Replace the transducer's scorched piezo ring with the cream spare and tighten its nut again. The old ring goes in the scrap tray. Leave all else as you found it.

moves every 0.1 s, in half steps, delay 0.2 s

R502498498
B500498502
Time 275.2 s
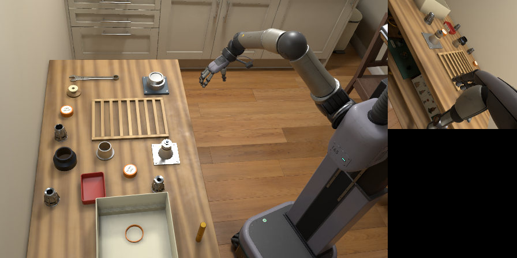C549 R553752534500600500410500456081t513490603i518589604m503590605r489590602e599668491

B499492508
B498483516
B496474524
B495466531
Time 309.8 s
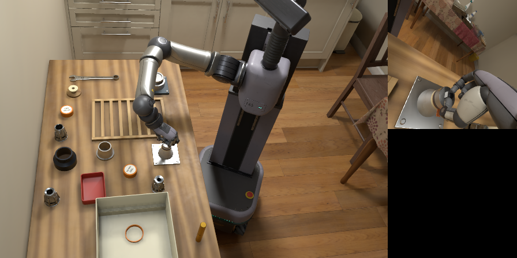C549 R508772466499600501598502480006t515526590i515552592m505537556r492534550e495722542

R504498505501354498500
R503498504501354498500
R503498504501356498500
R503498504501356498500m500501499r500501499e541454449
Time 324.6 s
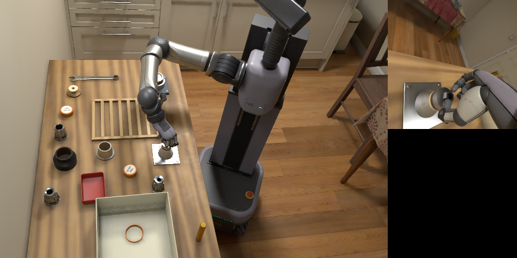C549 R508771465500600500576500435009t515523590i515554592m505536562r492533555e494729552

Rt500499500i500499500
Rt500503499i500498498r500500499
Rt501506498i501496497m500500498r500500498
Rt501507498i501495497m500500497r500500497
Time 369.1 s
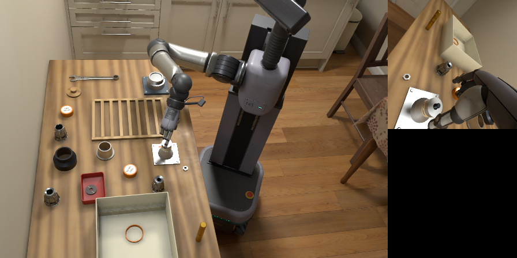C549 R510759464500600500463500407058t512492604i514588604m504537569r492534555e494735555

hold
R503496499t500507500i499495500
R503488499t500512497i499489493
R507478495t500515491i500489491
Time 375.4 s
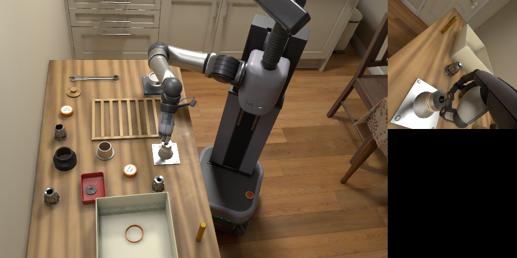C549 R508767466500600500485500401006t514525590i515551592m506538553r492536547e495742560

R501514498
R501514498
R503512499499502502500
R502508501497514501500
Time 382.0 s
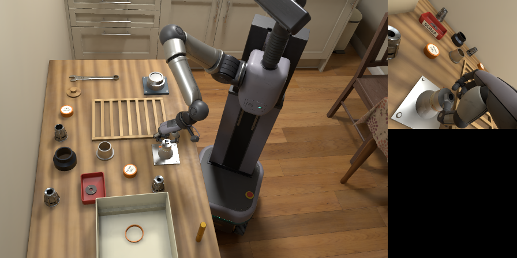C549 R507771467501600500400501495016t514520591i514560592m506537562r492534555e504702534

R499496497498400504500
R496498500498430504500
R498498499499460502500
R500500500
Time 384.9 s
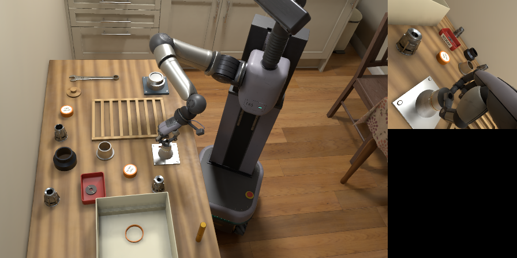C549 R508771467501600501401501484006t514525590i515550592m506537554r492534549e497717540

R505500498501642503500e573424403
R505498498499642502500r500501499e562454420
R504498497499644502500
R504498497497644501500
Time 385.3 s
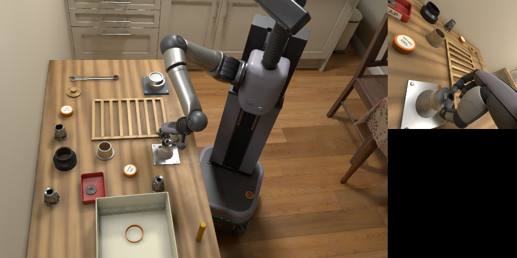C549 R508771467500600501422499563007t514525590i515550592m506538553r492535548e507703521

R504500497498642499500
R503500495498642499500
R503500495500642500500
R502500496500642500500
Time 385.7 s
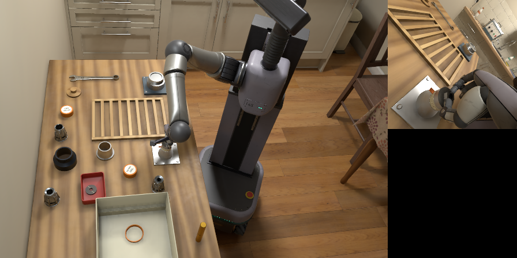C549 R509771467500600500495500600007t514525590i515550592m506538553r492536547e511702512

R500500496500642500500
R500500496500642500500e456524569
R499500497500642500500e441546596
R499500497500642500500e439560617
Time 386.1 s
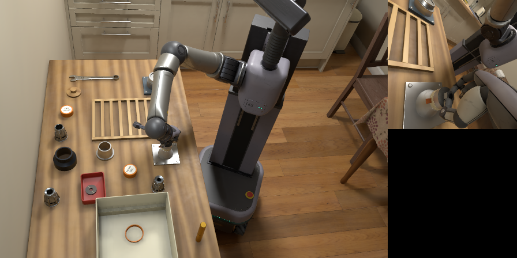C549 R509771466500600500571500571007t514525590i515550592m506538553r492536547e508706515

R498500499500644500500
R498500499500642500500e462570634
R498500499500642500500e469598633
R498500499498636499500e477626622
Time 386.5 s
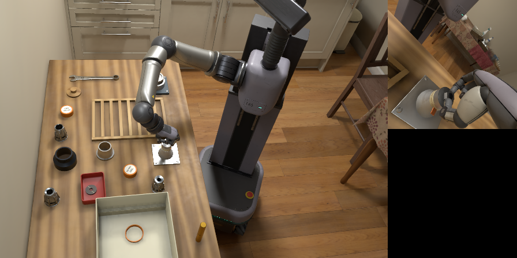C549 R509771465499600501600501494007t514525590i515551592m506538553r492536547e499713532

R499500497498628499500
R499498497496602500500
R501498498497574501500
R501498498497542501500
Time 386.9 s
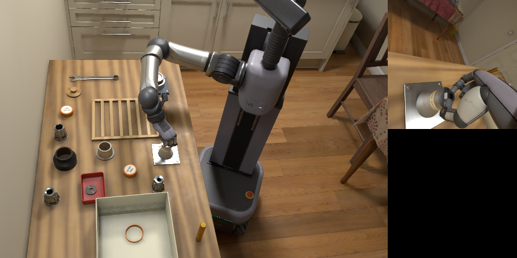C549 R508771465500600501567501426006t514525590i515551592m506538553r492536547e494731552

Ri502491495r500501500
hold
hold
hold
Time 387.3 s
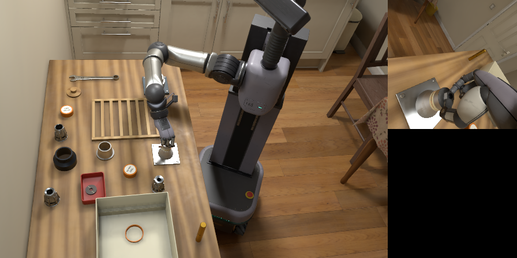C549 R508771465500600500546500411007t514525590i516550592m506538553r492536547e495740557

R502498501500496500500t500503499i500494497
R502498501500492500500t500501499i500498499
R503498499502482501500t500499500i500501500
R503500499502470501500t500498500i501502500
R504500500502438501500t499496501i500503500e495452468
R504500500500406500500t499495500i500504499
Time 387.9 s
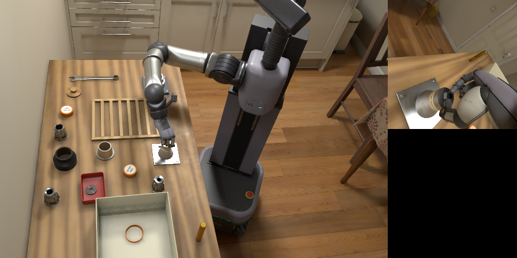C549 R508771465500600500550500413007t514524591i515551592m506538553r492536547e495739557

R505500498500380500500t500495500i499508499m500499504r500498503
R505498498498366499500t500499500i498508499m500498506r500499504
R506496497498360499500i498504500m500499506r500499504
R507496499499356497500t500501500i499500500m500500505r500499505
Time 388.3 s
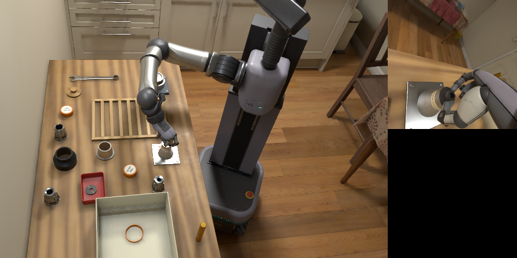C549 R508772466499600501584501445015t514519591i515556592m506538554r492536548e494729549

R507498499499356497500m500500504
R506498501499356497500r500499503
R504498502501358498500
R503498504500358500500
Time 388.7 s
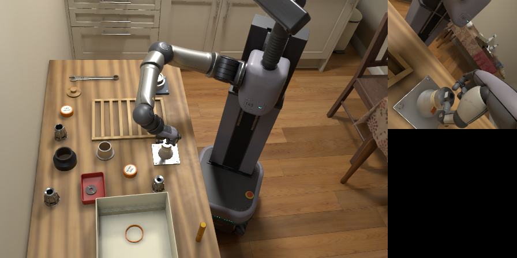C549 R509771466499600500597501525016t514519591i514560592m506537561r492534554e497719529

R503498504500358500500e542452443
R504498502500356500500e558422456
R501496503502358501500e556418476
R500496504502358501500
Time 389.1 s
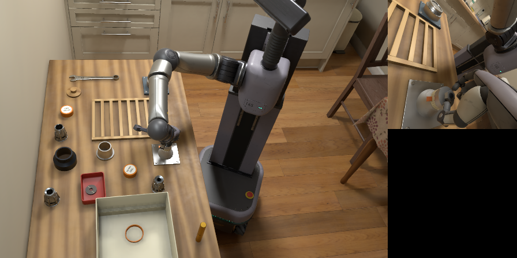C549 R509772466500600500545500589016t514519591i514560592m506536562r492534555e503715516

R497498505502358501500
R495498504500358500500
R497498501500358500500
R500498500500358500500
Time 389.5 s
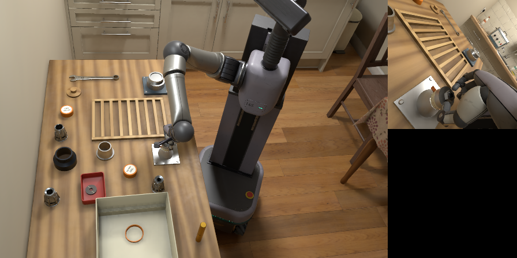C549 R509771466500600500464500593016t514519591i514560592m506536562r492534555e510703514

R501498498502358501500
R501498498502358501500
R501498498500358500500
R501498498500358500500e446594630
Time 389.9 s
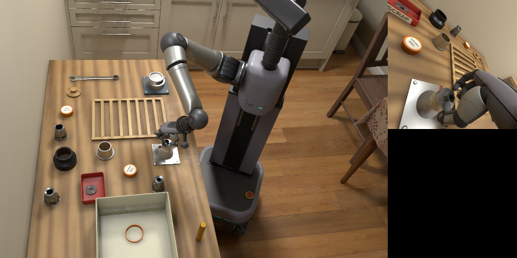C549 R508772467500600500406500535016t514519591i514560592m506536562r492534555e506702525

R505498496499362502500e443650626
R505498496499370502500e457682609
R502498496498398504500
R496498498498428504500
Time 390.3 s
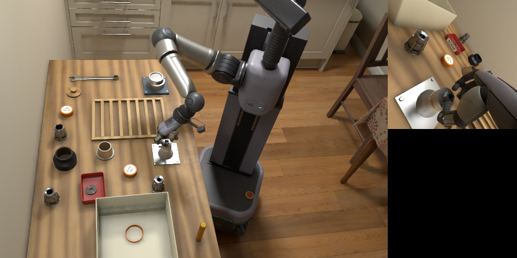C549 R508771466501600501411501454016t514519591i514560592m506536562r492534555e497716546

R498498499499460502500
hold
hold
hold
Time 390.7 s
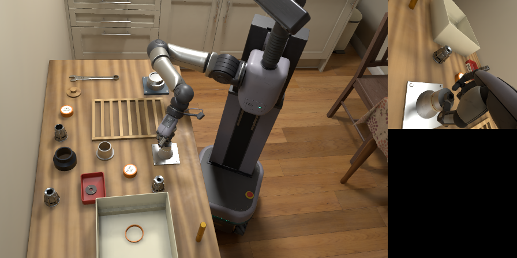C549 R508771466500600500444500417016t514519591i514560592m506536562r492534555e495737556

hold
Rt501504500i501496500
Rt501505500i501495500
Ri501495500
Ri500495500
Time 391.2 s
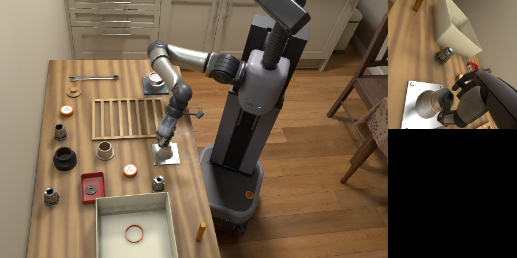C549 R507771466500600500446500416015t514520591i514559592m506536562r492534555e495738557

Rt499497499i500495500
Ri500495500
Ri501495500
Rt501500500i500499499
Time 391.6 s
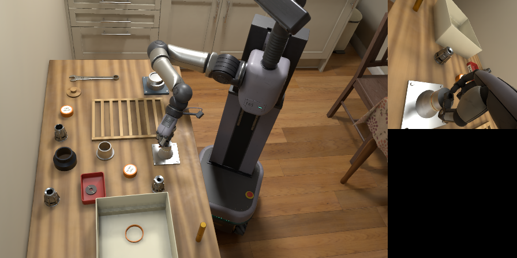C549 R507771466500600500446500416009t514523591i515552592m506536562r492534555e495738557

Rt501503499i501498498m500500499
Rt501506499i501496497m500500497r500500498
Rt500506498i501495497
Rm500500497r500500497
R503500499500502500500t500505498i501493497m500500497
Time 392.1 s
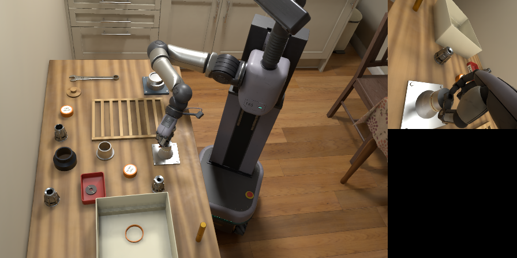C549 R507771466500600500446500416008t515522590i515550591m506536562r492534555e495738557

R503500499502514501500r500500498
R502500501502532501500i501492497m500500497r500500498
R502500501502566501500r500500498e499434456
R502500501500598500500
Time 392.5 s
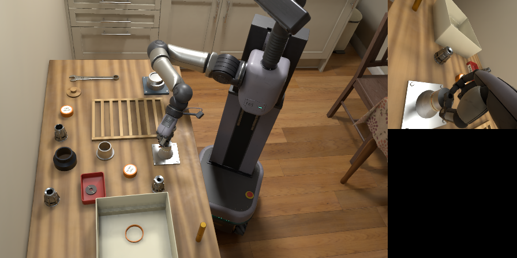C549 R507771466500600500444500417006t514525590i515550592m506536557r492534552e495737556

R504502502500622500500t500504498m500500498r500500498
R504500502499634502500
R504500500499640502500
R506502501501642503500m500501499r500501499e550418379
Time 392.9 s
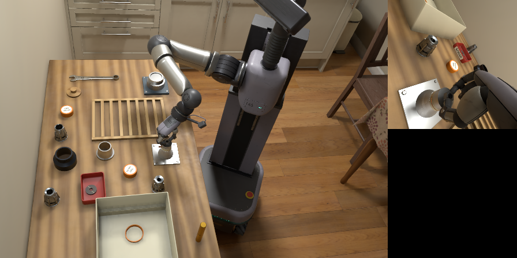C549 R507771466501600501411501453006t515525590i515550592m506537555r492534549e495722546

R506502501501642503500e564418389
R504502500501642503500e569428401
R505500498499644502500e565448417
R505500498499644502500r500501499
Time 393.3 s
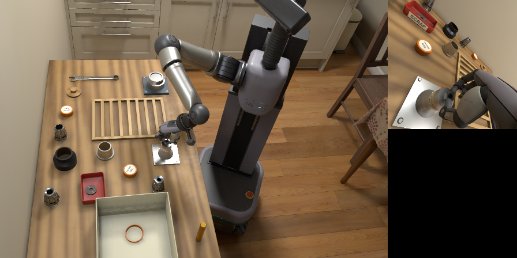C549 R508771467501600501406500533006t515525590i515550592m506537553r492534548e503707526

R504500497499644502500
R505500496499644502500
R503500495499644502500
R503500495498644499500
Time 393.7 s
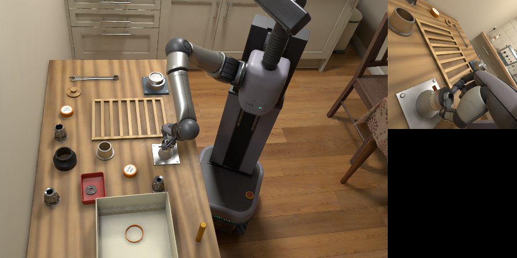C549 R509771467500600501462499593006t515525590i515550592m506537553r492535547e511701513

R502500496498644499500
R500500496498644499500
R500500496500644500500e454528568
R500502496500644500500e439552596
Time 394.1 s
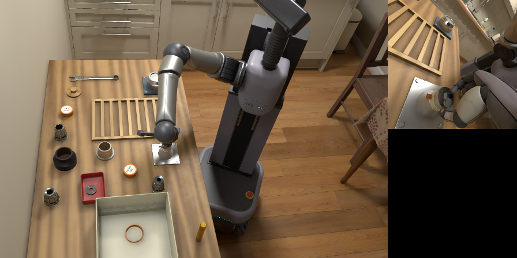C549 R509771466500600501544500590006t515525590i515550592m506537553r492536547e509705512

R497500496500644500500e439560617
R496500498498644499500
R498500499497644501500e461568636
R498502499498642499500e467598637
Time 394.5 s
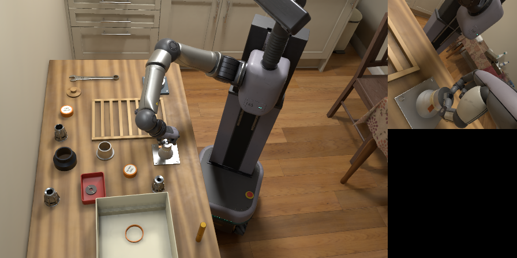C549 R509771466499600501596501527006t515525590i515550592m506537553r492536547e501711526

R498502499498638499500e475630625
R498500499496630498500
R499500497496604500500
R499498497496574500500
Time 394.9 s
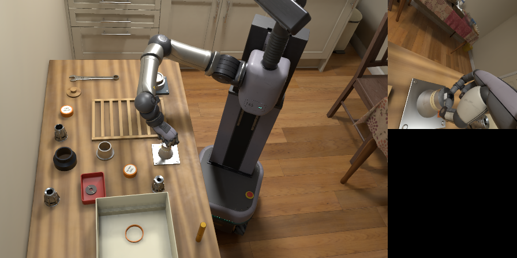C549 R508772466499600502585502447006t514525590i515551592m506537553r492536547e495725548

R501498498496542500500
hold
hold
R501500498500502500500
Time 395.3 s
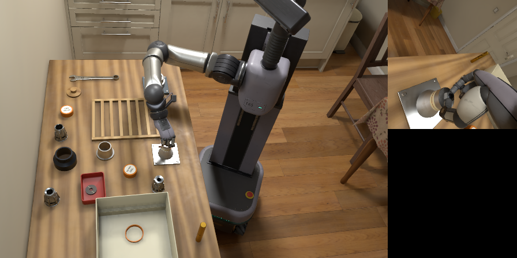C549 R508772465500600501549501413006t515525590i515550592m506537553r492536547e495739557

Rt499503499i502491495r499501500
hold
R501500498500498500500t500502499i501496498
R502500501500494500500t500500499i499500500r501499500
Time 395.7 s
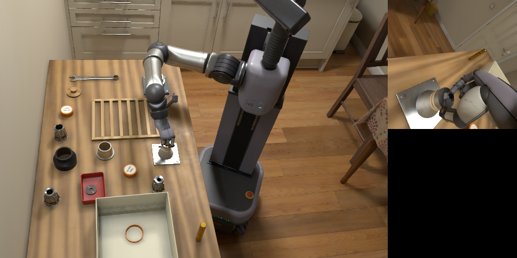C549 R508772465500600500546500411006t515525590i515550592m506537553r492536547e495740557

R502500501500488500500t500499500i499502500
R503500499500478500500t500497500i500503500
R503500499502456501500t500496501i500504500
R503500499502422501500t499493501i499508500m500499502r500499502e495440454
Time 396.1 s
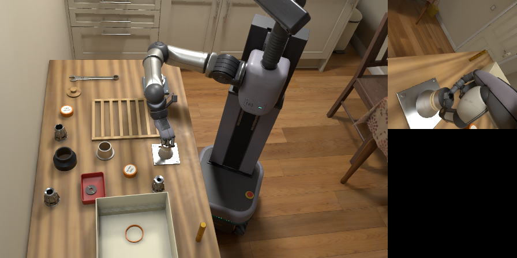C549 R508771465500600500549500413007t515524590i515551593m506537553r492536547e495740557

R504500500500392500500t499497500i499506499m500500505r500499504
R505498498498372499500m500499506r500500506
R506496497498364499500m500500505r500499505
R508496498499360497500t500501500m499500504r500499504
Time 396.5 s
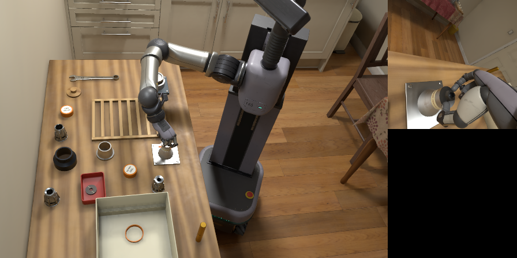C549 R508772466499600502578502438017t514518591i514559592m506537555r492535549e494731551

R507498499499358497500
R506500501499356497500m500500502
R504498502499358497500
R504498502501358498500
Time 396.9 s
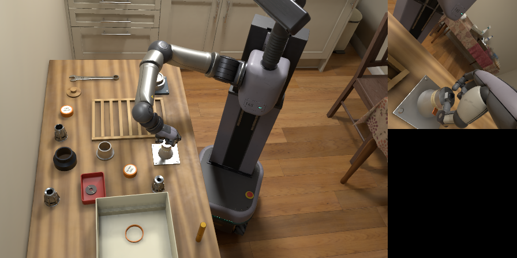C549 R508772466499600501599501514016t514519591i514559591m505537561r492533555e496720531

R504498502500358500500
R504498502500358500500r500500501e540452451
R503498504500358500500e550426466
R501496503502358501500e561406481
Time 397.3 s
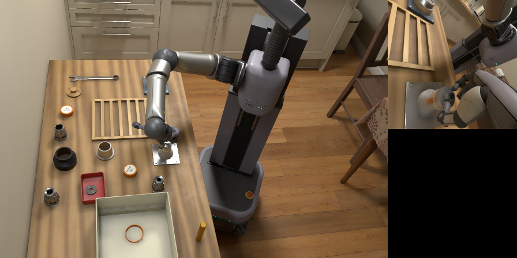C549 R509772466500600500555500583016t514519591i514559591m505537562r492533555e502716517

R500496504502360501500e555414500
R497496505502360501500
R497498505501358498500
R496498503501358498500
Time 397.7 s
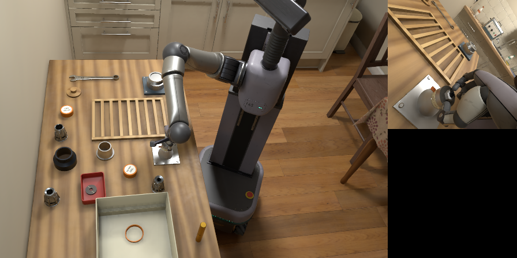C549 R509772466499600500475500597016t514519591i514559591m505537562r492533556e510703512

R500498500501358498500
R501498498500358500500e458518594
R502498496499358502500
R501498498499358502500e437582625
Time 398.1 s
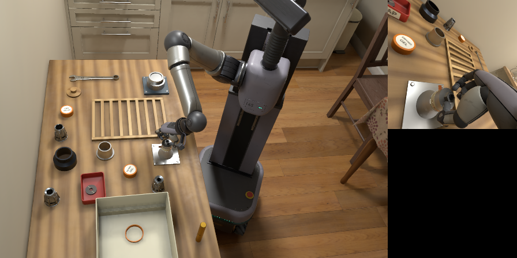C549 R508772467501600500411500546016t514519591i514559591m505537562r492533556e509699522

R504498497500362500500e428644629
R505498496500366500500e435694620
R500498496499386502500
R496498500498414504500
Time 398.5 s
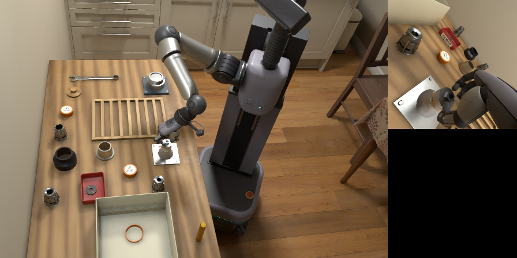C549 R508772466501600501406501465016t514519591i514559591m505537562r492533556e499710542

R497498501498446504500
R500498500499472502500
hold
hold
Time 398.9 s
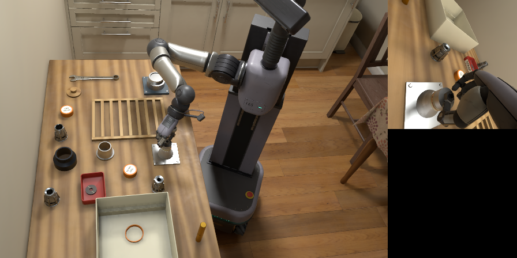C549 R508771466500600500439500420016t514519591i514559591m505537562r492533556e494735555

hold
R503500499
Rt501504500i501496500
Rt501505500i501495500
Ri500495500
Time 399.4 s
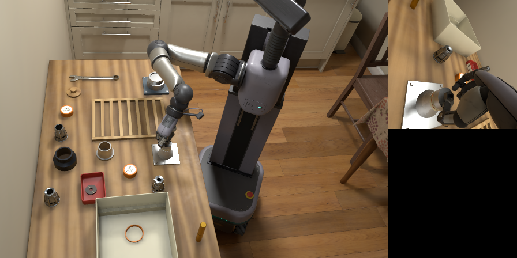C549 R507772466500600500443500418016t514520591i514559591m505537562r492533556e495737556

Ri500495500
Rt499497500i500495500
Ri500495500
Ri501495500
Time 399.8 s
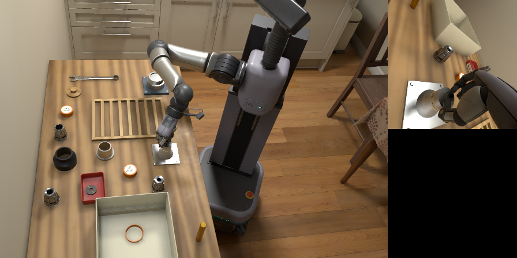C549 R508772466500600500443500418008t515524591i515553592m505537562r492533556e495737556

Rt500502499i500499499
Rt501506498i501497497m500500498r500500498
Rt501507498i501495497m500500497r500500497
hold
Rt501506498i501493497m500500497r500500498
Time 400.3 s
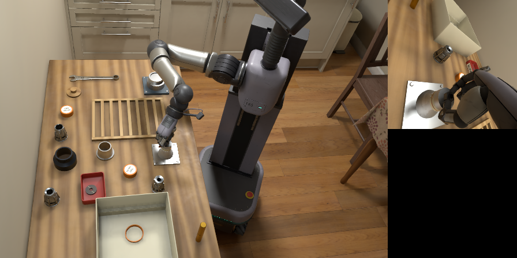C549 R507772466500600500443500418007t514523590i515550591m506537562r492533555e494737556

R503498499500502500500r500500498
R503498499500514500500m500500497r500500498
R502500501500534500500r500500498
R502500501500566500500e501436453
